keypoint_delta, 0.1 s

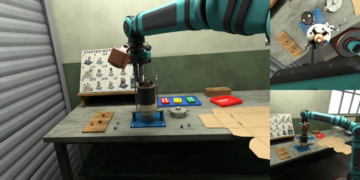R 6 158 717, 0 100 0, 89 0 -45, 10. Camera 385, -2 28 96, 100 8 0

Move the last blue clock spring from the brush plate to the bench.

R499475500509499495491499504
